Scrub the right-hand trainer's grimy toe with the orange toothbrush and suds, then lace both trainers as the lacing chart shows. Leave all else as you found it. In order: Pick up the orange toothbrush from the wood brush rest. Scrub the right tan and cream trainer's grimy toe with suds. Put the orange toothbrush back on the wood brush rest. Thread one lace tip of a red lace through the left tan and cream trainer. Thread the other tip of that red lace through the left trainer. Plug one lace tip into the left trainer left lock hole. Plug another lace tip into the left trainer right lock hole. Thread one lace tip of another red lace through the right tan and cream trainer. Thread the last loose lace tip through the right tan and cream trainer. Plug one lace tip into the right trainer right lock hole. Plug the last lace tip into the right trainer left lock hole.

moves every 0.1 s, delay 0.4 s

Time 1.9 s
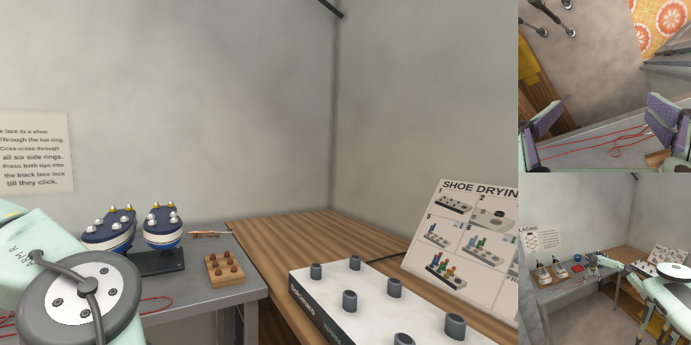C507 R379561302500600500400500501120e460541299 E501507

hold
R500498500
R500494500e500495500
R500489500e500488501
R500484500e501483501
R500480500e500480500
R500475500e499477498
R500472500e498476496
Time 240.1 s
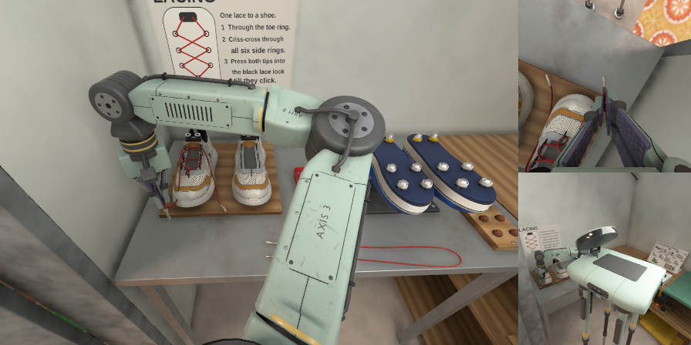C542 R446595342500600500410499456003e534543319 E483541

R503475544501503500500e474492504
R505484546e474498506
R506494545e474503508
R505500544e472506509
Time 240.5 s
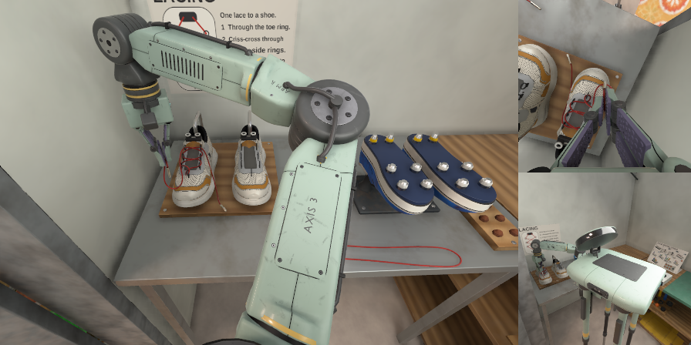C542 R447579357499600499407499462003e526537320 E483541

R504502541e471507508
R503504532
R501505521
R500505515
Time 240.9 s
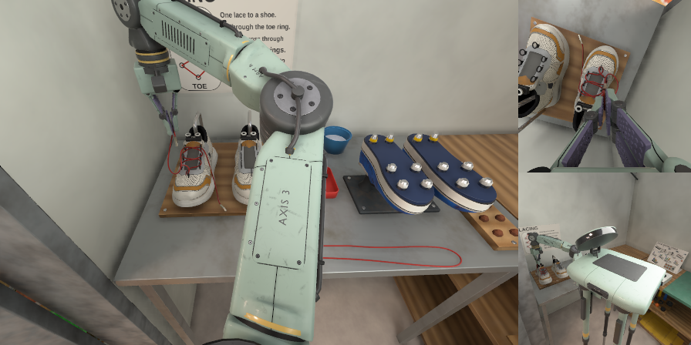C542 R449570378499600499406499466003e514536322 E483541

R499505513
R500504508
hold
R500500500
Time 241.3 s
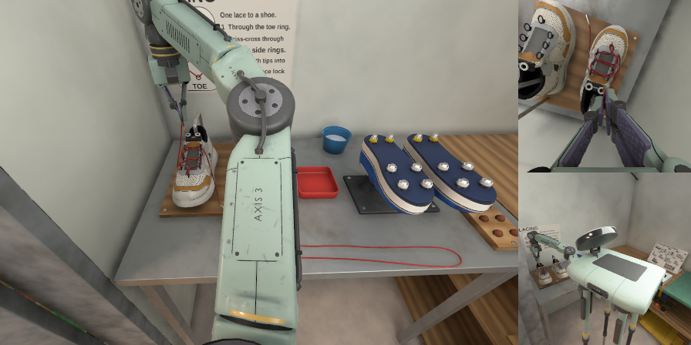C542 R451571392499600499406499466003e504539325 E483541

hold
hold
R500500500
hold
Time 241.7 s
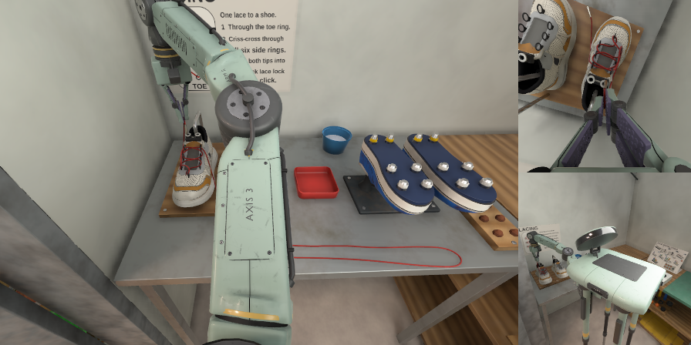C542 R451572395500600500406500466003e501540326 E483541

R500501501
R501502502
R501502503
R501502503
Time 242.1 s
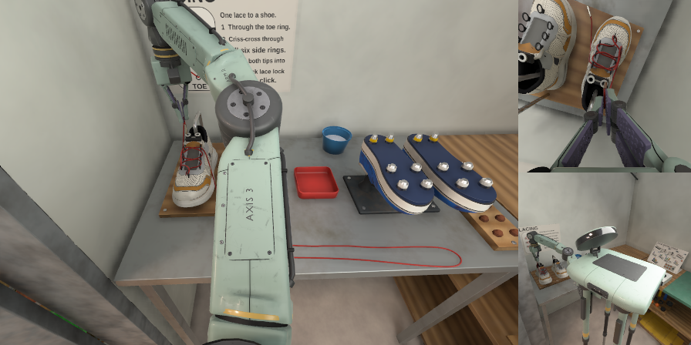C542 R451572395500600500406500466003e501540326 E483541

R500502501
R500503500
R500504500
R500504500
